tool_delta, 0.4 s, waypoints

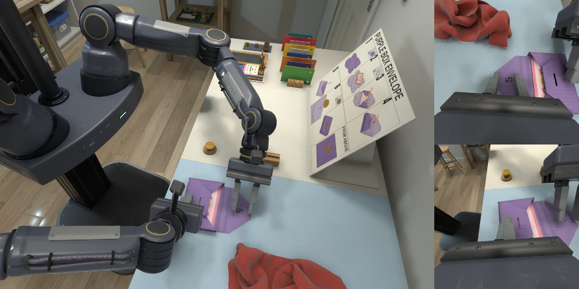R -68 619 357, 18 60 78, 98 0 -22, 0. L 72 631 340, -17 71 -69, -98 -3 22, 32. Base. Camera 650, 1 75 66, 100 -1 0

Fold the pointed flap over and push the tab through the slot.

R491498506501497500500 L506482495492500491500 B500500500
